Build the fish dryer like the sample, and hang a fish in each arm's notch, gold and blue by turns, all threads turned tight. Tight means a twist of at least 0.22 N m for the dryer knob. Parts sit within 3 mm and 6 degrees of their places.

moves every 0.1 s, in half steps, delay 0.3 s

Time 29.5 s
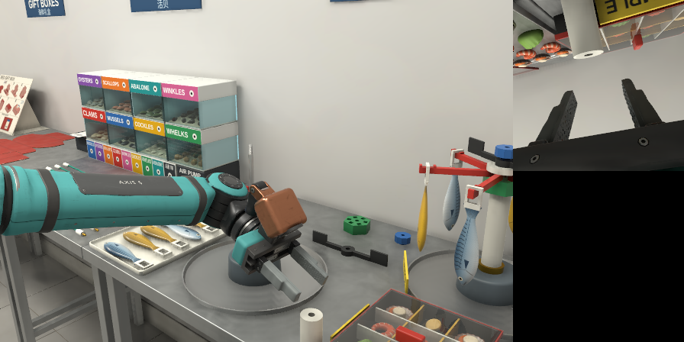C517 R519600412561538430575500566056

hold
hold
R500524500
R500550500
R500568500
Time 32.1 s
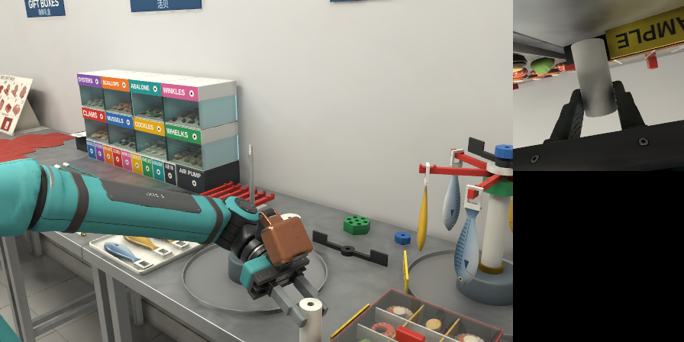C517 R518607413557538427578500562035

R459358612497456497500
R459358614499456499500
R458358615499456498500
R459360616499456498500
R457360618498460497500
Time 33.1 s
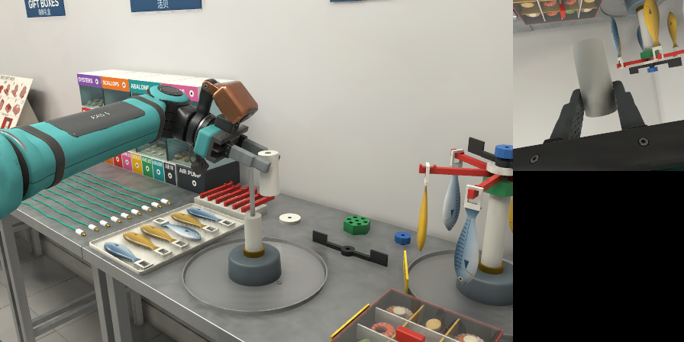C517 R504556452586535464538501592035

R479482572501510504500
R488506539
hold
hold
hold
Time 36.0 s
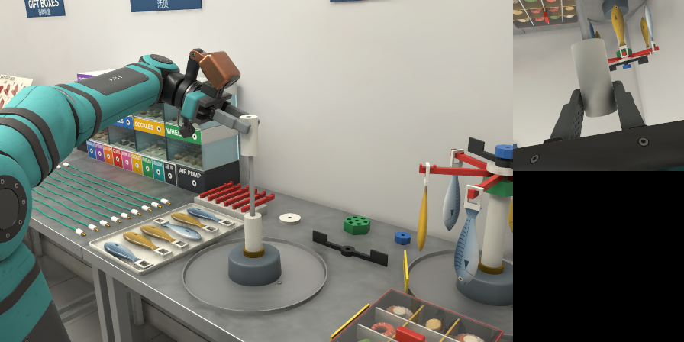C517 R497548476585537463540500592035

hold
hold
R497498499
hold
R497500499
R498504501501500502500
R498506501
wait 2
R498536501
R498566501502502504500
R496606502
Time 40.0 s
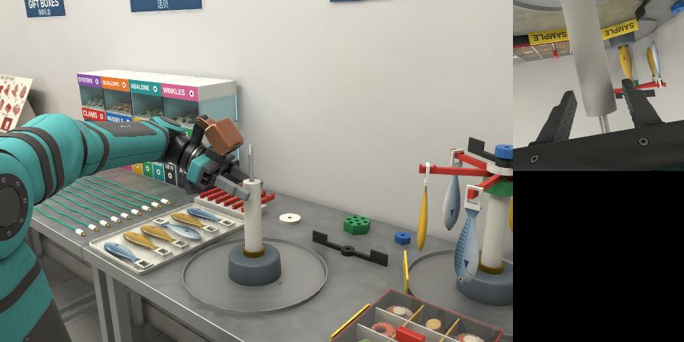C517 R496581477584539463540500591056

R522560588539560554500
R567566585543548553500
R602562579546536550522
R626558577548524548500
R638554574549518545500
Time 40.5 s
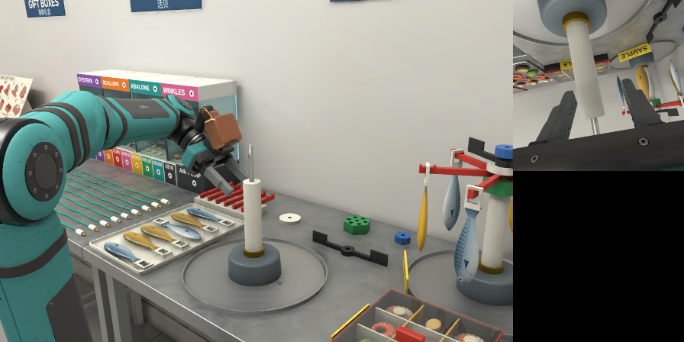C517 R489585489562561451563500578056

R645552573551514542500
R647552572551514539500
R647550574553512539500
R647548573552512537500
R647546574555512537500
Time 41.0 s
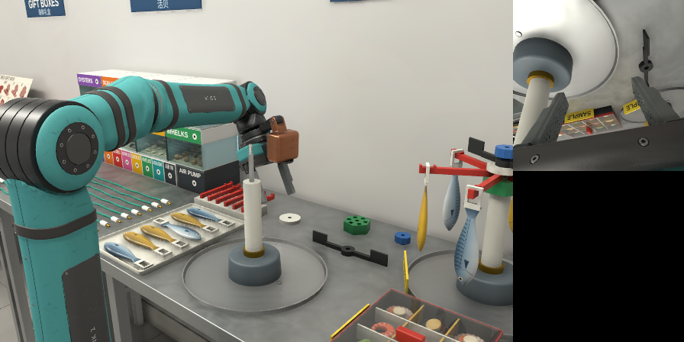C517 R512597505527590465577502564078

R647544574555512534500
R645544573554512535500
R634544567550512530500
R602550550539510521500
R564552530526506512500
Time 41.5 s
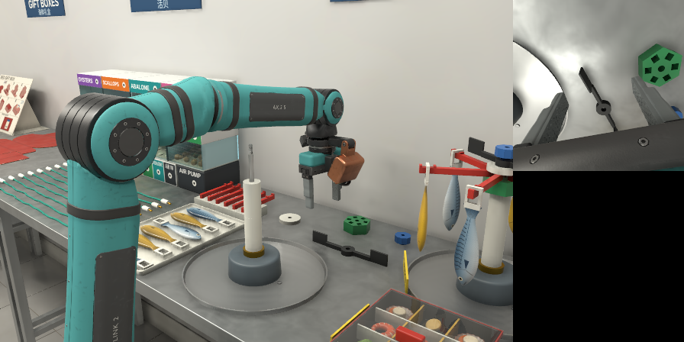C517 R540607520500600497582502558078

R529538514
hold
R502508501502500501500
hold
hold
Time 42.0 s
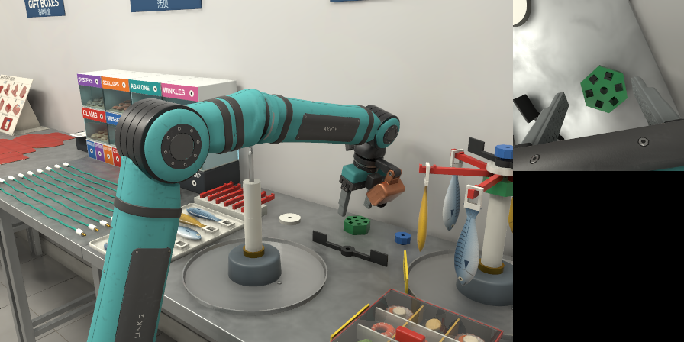C517 R559617529486597521585501553078

hold
R499518497501500498500
R502538497
R502554497
R501554498
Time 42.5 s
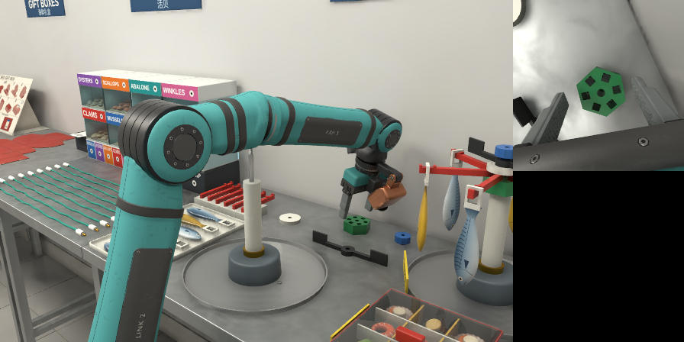C517 R559618530485596522585501553078

R499538497
hold
hold
R499498497500500500460
R498498499500500500460
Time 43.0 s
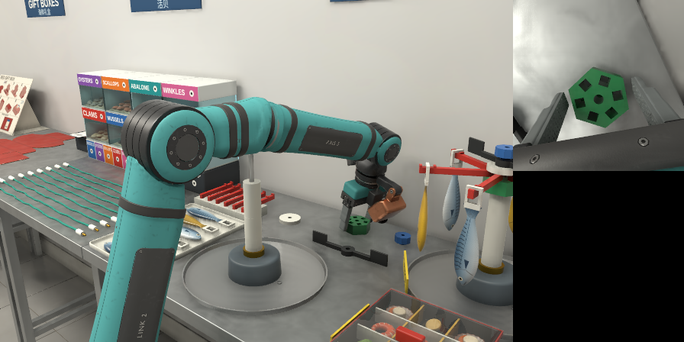C517 R560627530486596522585500553078

R498498499500500500460
R498498499500500500490
R498498499500500500490
R498498499500500500490
hold
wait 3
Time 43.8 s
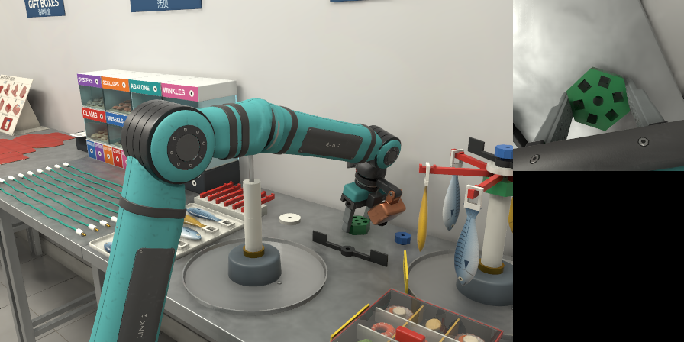C517 R560628530486596522585500553059

R496472495
R489444491
R469404478501504498500
R446376462501508498500
R424362448503510499500
R410358439502512501500
R405360436502512501500
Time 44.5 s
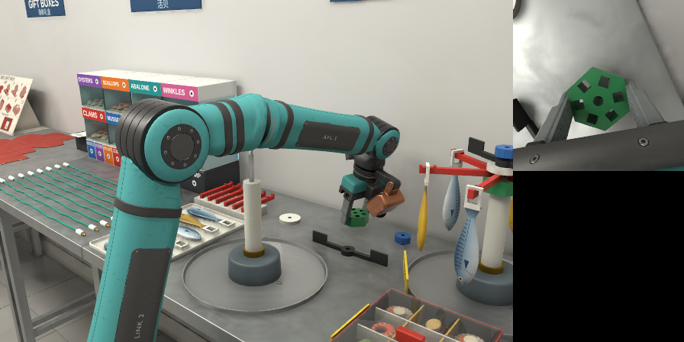C517 R557619528486596523585500552059

R404360435501514503500
R404358433501514503500
R404358433502514501500
R403360431502512501500
R399364427502512501500
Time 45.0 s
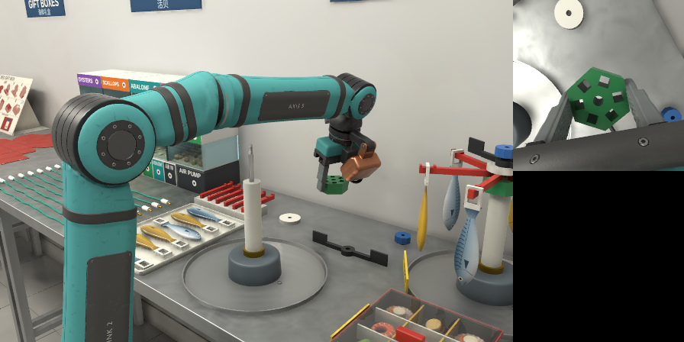C517 R540593517488596525590499544059

R395372421500512500500
R391382413500512500500
R385396405500510500500
R382408395497510501500
R382426391497508501500
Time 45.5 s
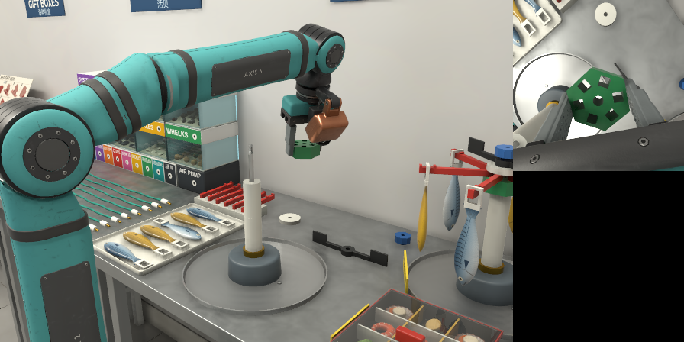C517 R521567503491596526593499536059

R387444393496506501500
R413478414498504499500
R441508441
R470520469
hold
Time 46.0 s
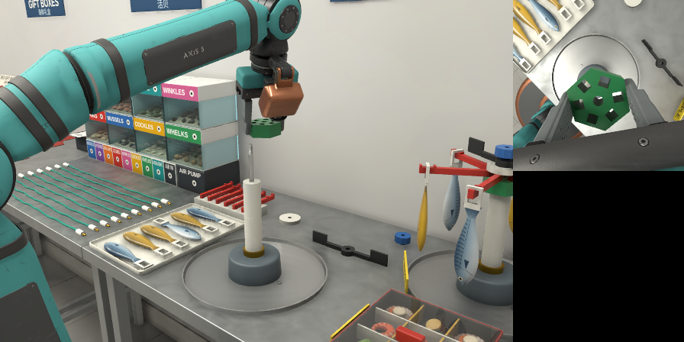C517 R499551484492596526595499531059

hold
hold
hold
R497498497
R499502497
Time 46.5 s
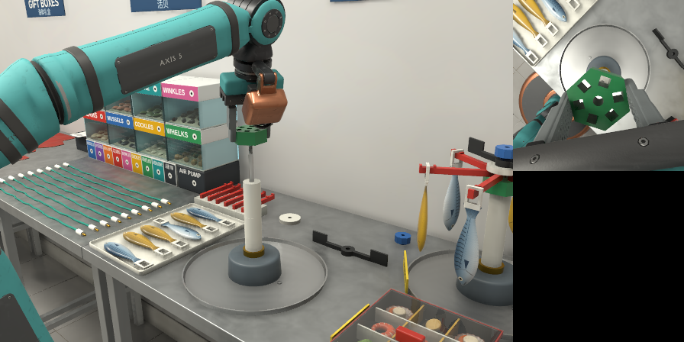C517 R494554478492596526595499530059

R498506499
R498510499
R498512499498500499500
R498514499
R498514499
R498514499
R499512497
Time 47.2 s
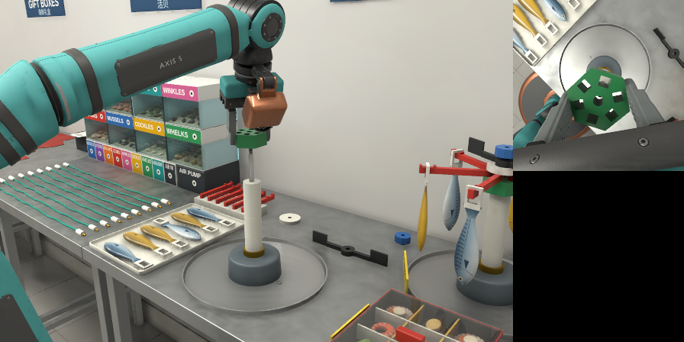C517 R494555478492596525595500530059

R499512497
R499512497
R499514497
R498510499
R498506499
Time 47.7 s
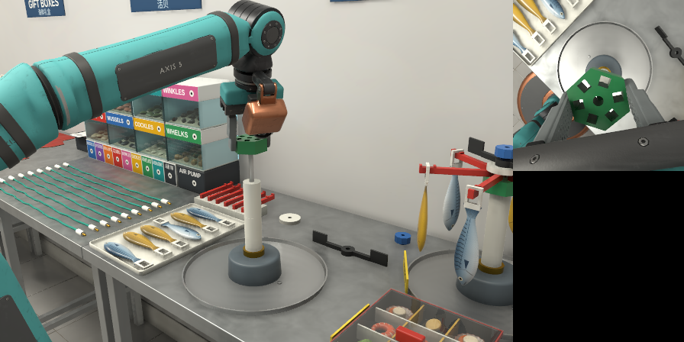C517 R494559478493597525595500530059

hold
hold
hold
R498516499
R498534499
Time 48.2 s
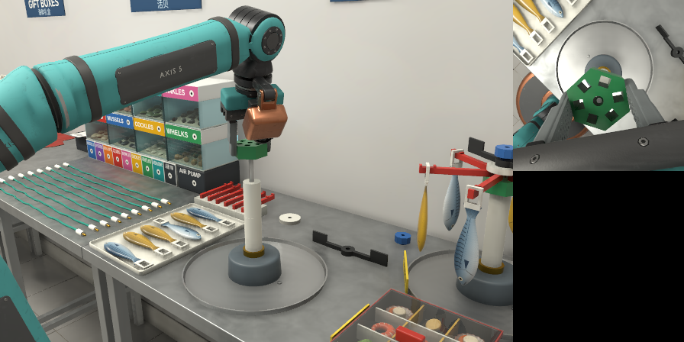C517 R494561478493597525595500530059

R498554499
R498564499
R498560499
R498548499
R498530499
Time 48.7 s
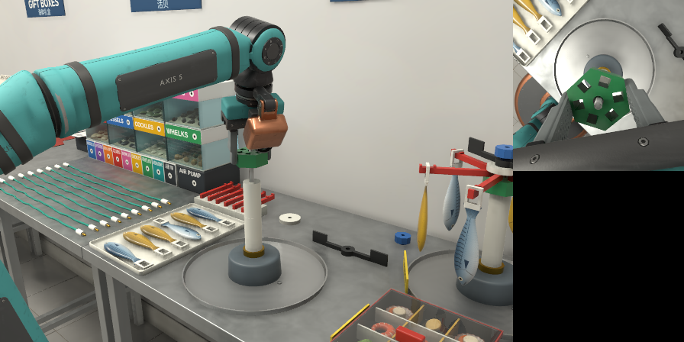C517 R494568478493597525595500530059

hold
hold
hold
hold
R498498499502502501519
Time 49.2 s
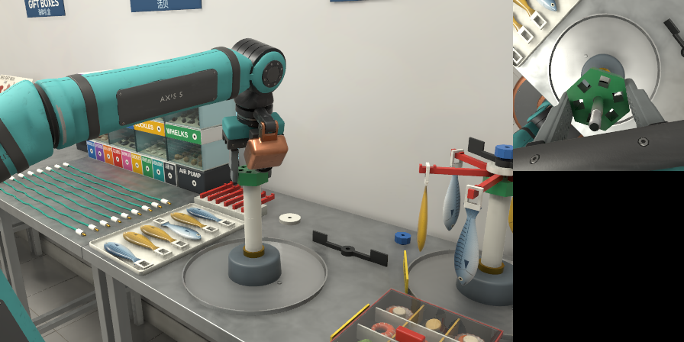C517 R494574478493597525595500530059

hold
hold
R498498499500500500500
R499482498500498500500
R500456494498496499500
R495438517496480499500
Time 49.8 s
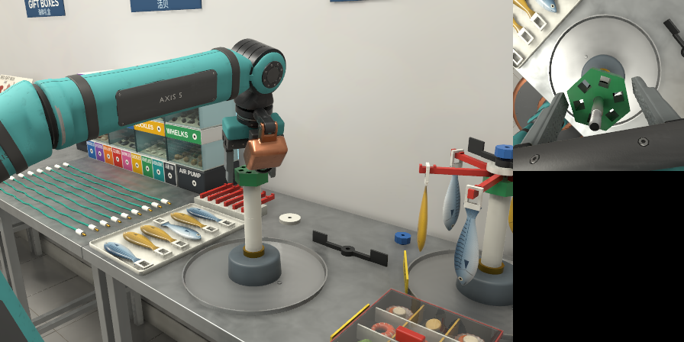C517 R494574478493596525596500529078

R485440560494454498500
R478464609491426495500
R476494641490406494500
R477526651490396493460
R481554648491390491460
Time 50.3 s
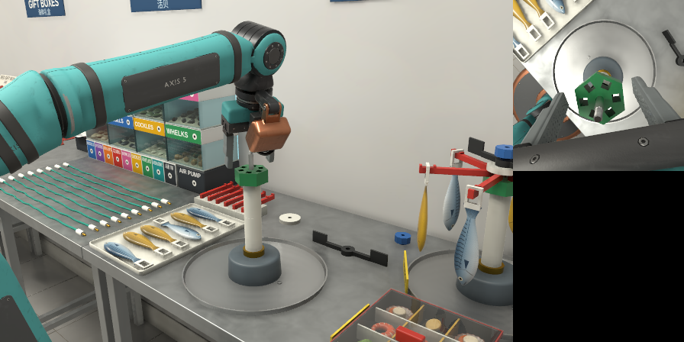C517 R493566482490597522591500541078

R486576640494388489460
R491592634496388488479
R497600628498388488500
R501606626499388487500
R501606627501388487500
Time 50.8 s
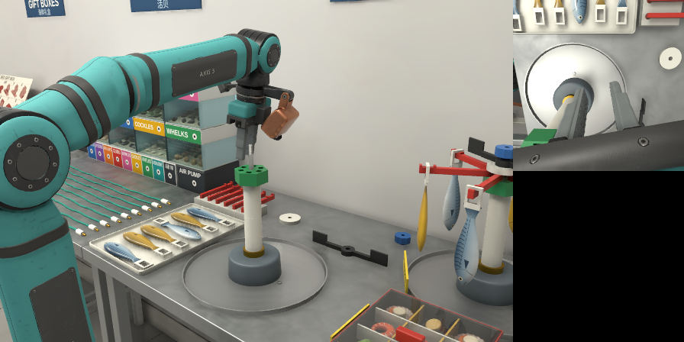C517 R490574510486599507543500590023

R502608626505390486500
R501606625505390486500
R501606622507394487500
R503598605508410490500
R503590574507436492500
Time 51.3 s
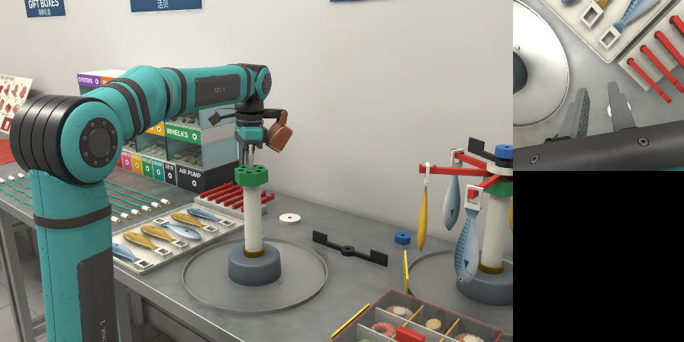C517 R490594536493600498469500595023

R501568541505462496500
R501542514
R500518503
hold
hold
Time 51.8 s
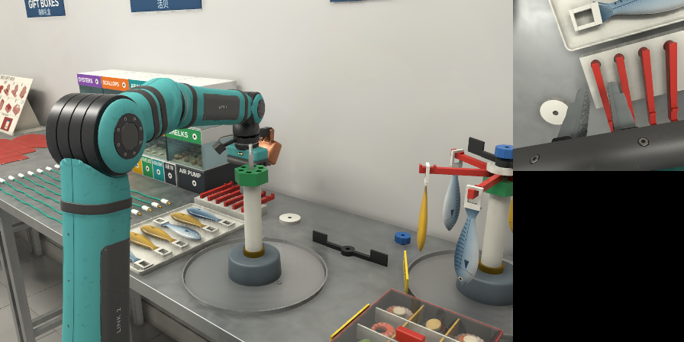C517 R491612552500600499428500569023

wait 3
R500496497
hold
hold
R499516496
R499534496
R499548496
R499548496
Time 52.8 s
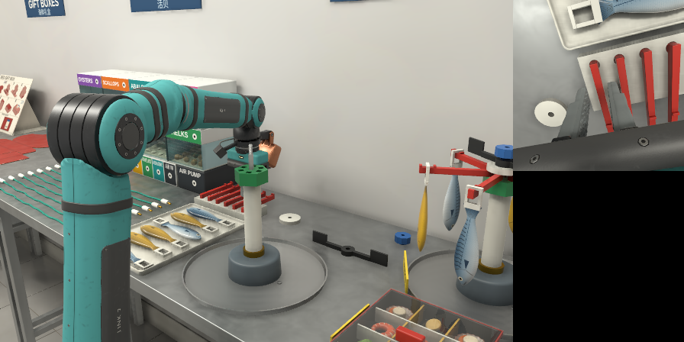C517 R491614553500600500427500568023

R500532497
hold
R500504497
R500500497500500500476
hold
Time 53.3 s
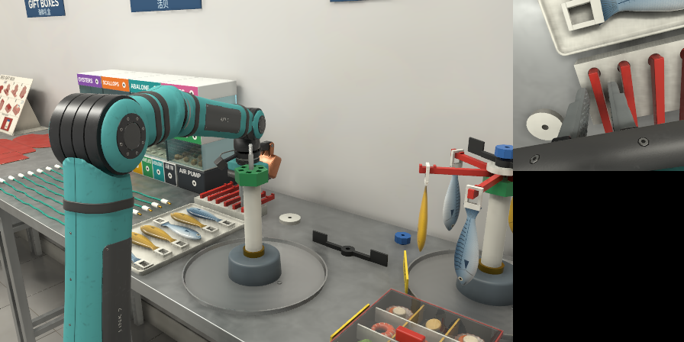C517 R491622552500600500427500568023

hold
hold
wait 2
R499474499
R499448499
R497408497
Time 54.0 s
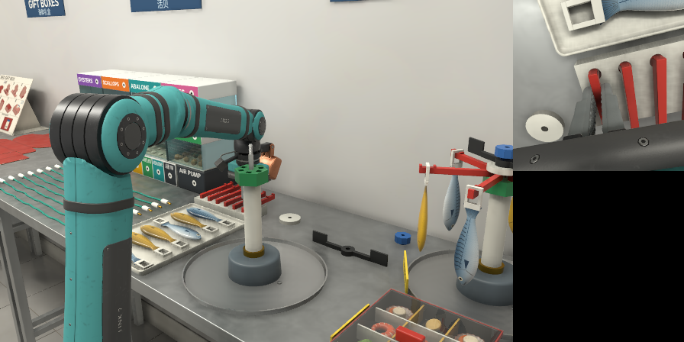C517 R491622552500600500427500568009

R500380492501502499500
R504360472501512499500
R512356445500528500500
R521368406500548500500
R528384374500566500500
